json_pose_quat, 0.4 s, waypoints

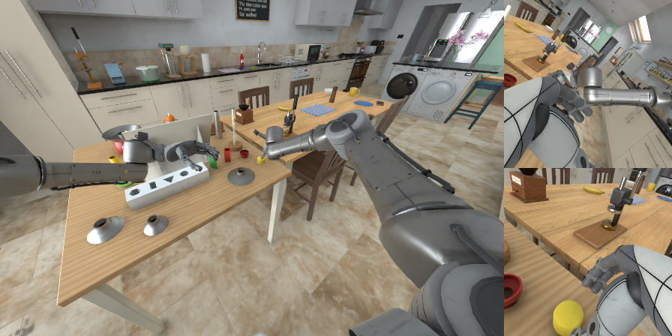R 893 -327 826, 28 25 -93, 69 -73 0, 59, tips 12 13 134, 25 88 136, 7 88 135, -11 44 72. L 645 -12 1014, -68 -69 -25, -71 70 -1, 72, tips 11 -7 134, 25 -95 136, 7 -94 135, -11 -95 131. Base. Head -17 38. Camera 140 -25 1357, 75 -22 -62, -28 -96 0
{"right": {"position": [0.893, -0.327, 0.826], "rotation": [0.068, -0.912, -0.362, -0.178], "gripper": 0.059, "thumb": [0.012, 0.013, 0.134], "index": [0.025, 0.088, 0.136], "middle": [0.007, 0.088, 0.135], "ring": [-0.011, 0.044, 0.072]}, "left": {"position": [0.645, -0.012, 1.014], "rotation": [0.563, 0.304, -0.731, 0.238], "gripper": 0.072, "thumb": [0.011, -0.007, 0.134], "index": [0.025, -0.095, 0.136], "middle": [0.007, -0.094, 0.135], "ring": [-0.011, -0.095, 0.131]}, "base": [0.000, 0.000, 0.000], "head": [-0.289, 0.663]}

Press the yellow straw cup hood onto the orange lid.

{"right": {"position": [0.896, -0.322, 0.815], "thumb": [0.013, 0.013, 0.134], "index": [0.026, 0.089, 0.135], "middle": [0.007, 0.089, 0.135], "ring": [-0.011, 0.043, 0.072]}, "left": {"thumb": [0.011, -0.006, 0.134], "middle": [0.007, -0.095, 0.136]}, "head": [-0.287, 0.664]}
